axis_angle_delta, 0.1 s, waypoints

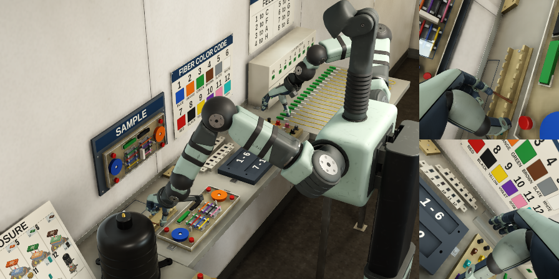R 428 -290 178, 0 1 -100, 100 0 0, 81, tips 13 -10 103, 18 89 104, 3 90 105, -11 90 102. L 541 297 51, 15 12 -98, -90 43 -8, 29, tips 12 -11 105, 13 -68 106, 5 -37 62, -8 -34 55. Base. Camera -364 1410 1194, 46 -72 -52, -85 -52 -2

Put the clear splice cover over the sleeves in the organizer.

right position: 0.0 0.0 0.0; rotation: -0.97 0.18 -0.16 0.3
left position: 5.7 -0.2 0.0; rotation: -0.34 0.21 0.92 13.4; gripper: 3.0; thumb: 0.0 0.0 0.0; index: 0.0 0.0 0.0; middle: 0.0 0.0 -0.1; ring: 0.0 0.0 0.0
base: 0.1 0.0 0.0
